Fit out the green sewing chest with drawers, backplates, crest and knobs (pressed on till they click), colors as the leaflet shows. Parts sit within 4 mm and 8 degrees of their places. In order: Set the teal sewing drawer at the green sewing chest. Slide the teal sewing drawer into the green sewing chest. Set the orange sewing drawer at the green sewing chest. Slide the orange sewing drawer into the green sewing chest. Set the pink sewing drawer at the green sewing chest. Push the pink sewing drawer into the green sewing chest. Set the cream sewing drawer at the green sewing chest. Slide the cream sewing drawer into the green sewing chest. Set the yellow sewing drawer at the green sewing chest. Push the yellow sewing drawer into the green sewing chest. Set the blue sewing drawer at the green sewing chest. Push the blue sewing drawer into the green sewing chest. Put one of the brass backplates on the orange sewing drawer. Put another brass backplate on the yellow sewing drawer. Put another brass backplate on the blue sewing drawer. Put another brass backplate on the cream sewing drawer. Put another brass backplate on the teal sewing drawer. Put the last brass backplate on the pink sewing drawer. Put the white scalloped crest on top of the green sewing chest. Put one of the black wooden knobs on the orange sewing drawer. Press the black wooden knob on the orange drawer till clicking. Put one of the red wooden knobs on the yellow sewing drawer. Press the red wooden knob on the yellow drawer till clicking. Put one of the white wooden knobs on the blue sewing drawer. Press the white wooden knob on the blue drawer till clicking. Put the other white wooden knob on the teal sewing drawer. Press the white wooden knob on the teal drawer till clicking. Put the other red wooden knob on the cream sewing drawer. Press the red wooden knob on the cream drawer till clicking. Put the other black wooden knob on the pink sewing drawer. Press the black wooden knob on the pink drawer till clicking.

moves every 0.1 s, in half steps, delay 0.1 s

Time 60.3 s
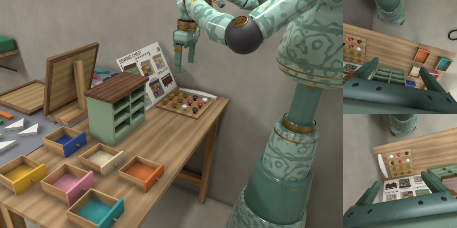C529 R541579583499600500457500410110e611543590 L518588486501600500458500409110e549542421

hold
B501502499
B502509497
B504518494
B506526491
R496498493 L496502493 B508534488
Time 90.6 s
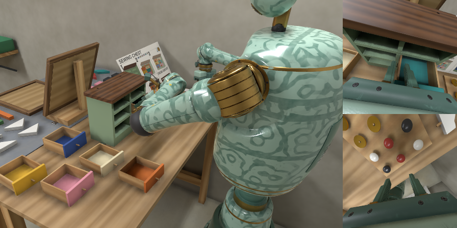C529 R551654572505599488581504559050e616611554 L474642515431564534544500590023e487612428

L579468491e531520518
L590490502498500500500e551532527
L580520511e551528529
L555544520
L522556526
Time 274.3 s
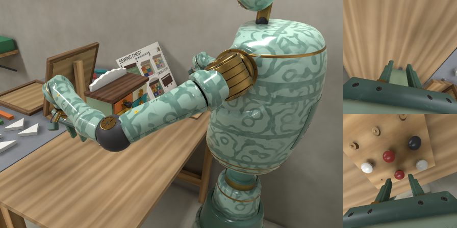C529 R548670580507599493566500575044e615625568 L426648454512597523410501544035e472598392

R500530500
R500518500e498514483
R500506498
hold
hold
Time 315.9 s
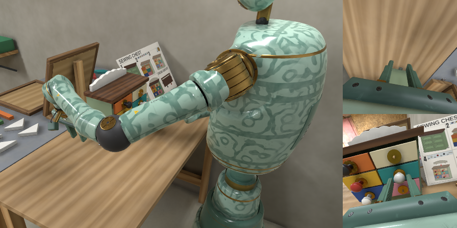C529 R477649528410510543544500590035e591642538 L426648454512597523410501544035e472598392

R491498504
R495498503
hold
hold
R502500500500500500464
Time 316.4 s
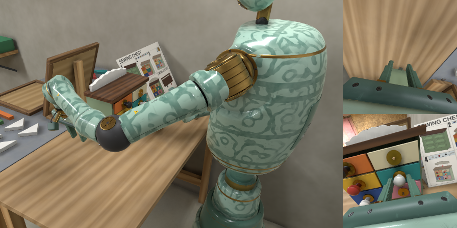C529 R476649529410510543544500590035e589641539 L426648454512597523410501544035e472598392

hold
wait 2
R502500500
R504500499
R509500496
R512500495
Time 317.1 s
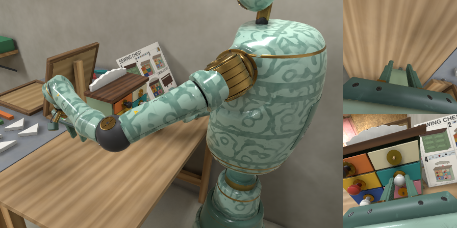C529 R476649529410510543543501590027e590642539 L426648454512597523410501544035e472598392

R509500496
hold
hold
hold
R498498501
R493498504
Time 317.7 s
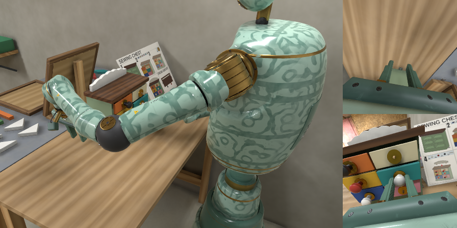C529 R477649528410510543543501590027e591642538 L426648454512597523410501544035e472598392

R488500507
R488500507
hold
R497500503500500500517
hold
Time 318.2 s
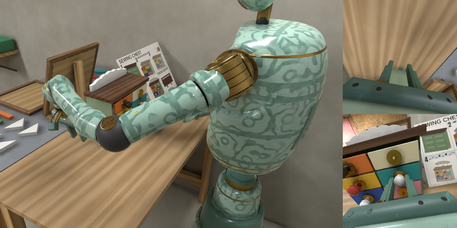C529 R476649529410510543544501590043e589641539 L426648454512597523410500544035e472598392

hold
R500498498
hold
hold
hold
R523498489
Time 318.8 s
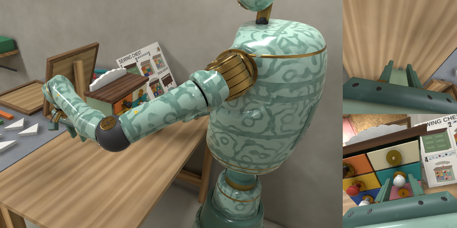C529 R475649529410510543544501590044e589641539 L426648454512597523410501544035e472598392

R544500482499502498500
R547504485491502487500
R538506495485502478500
R533508506480504472500
R534510519479504470500
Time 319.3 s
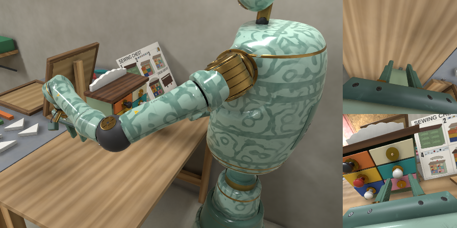C529 R485650527413524543545502589044e597643536 L426648454512597523410501544035e472598392

R538510528479504470500
R540510537479504470500
R542510545479504468500
R543512552479504468500
R545512559479506468500
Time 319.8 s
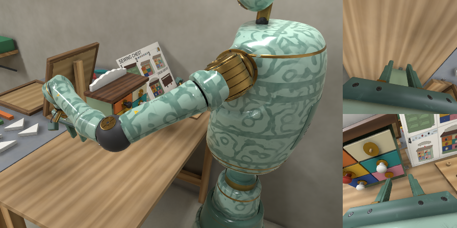C529 R495653536425555538549507587044e603642539 L426648454512597523410501544035e472598392

R548512563479506468500
R549514568479506468500
R550514572479506468500
R550514572480506466500
R550514572480506466500
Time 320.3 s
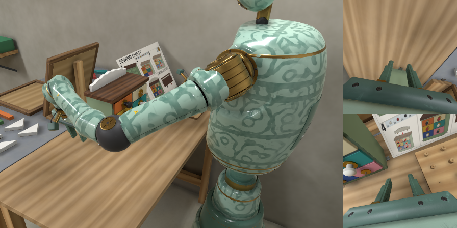C529 R508657553446579527555509583044e604640545 L426648454512597523410501544035e472598392

R550516572481506467500
R550516572481506467500e487488528
R551516570480506466500e484486531
R549516568480506466500e483482537
R547516561481506467500e484478541
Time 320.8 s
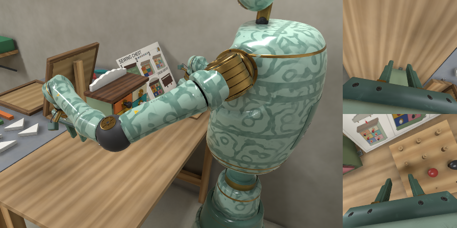C529 R521661571473595513561507579044e601637553 L426648454512597523410500544035e472598392

R546516555481504467500e483474543
R543518550481504469500e489468553
R541518543483504469500e497456563
R533514533486504474500e498458557
R525508523490504481500e497468538
